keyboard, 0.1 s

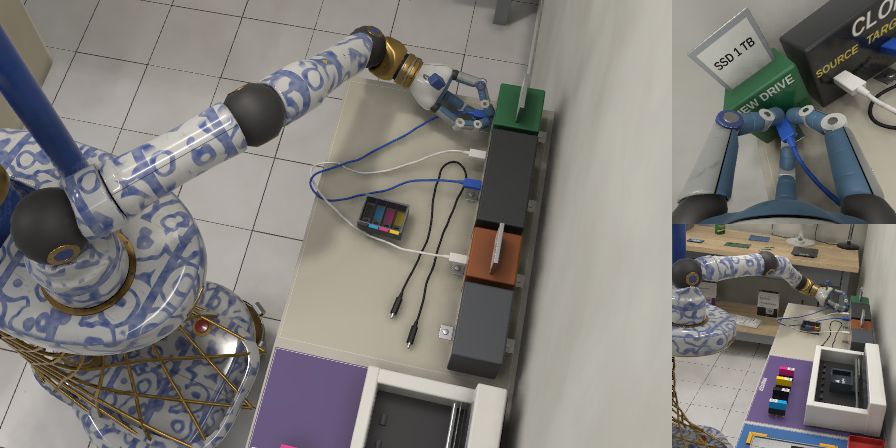R 226 1260 804, 86 27 -44, -44 81 -37, 6, tips 0 -9 141, 7 8 144, -8 11 144. Base. Camera 1303, -3 90 43, 100 4 0

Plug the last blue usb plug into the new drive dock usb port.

> a1 w1 i1 l1 thumb 0 -1 0 index 1 1 0
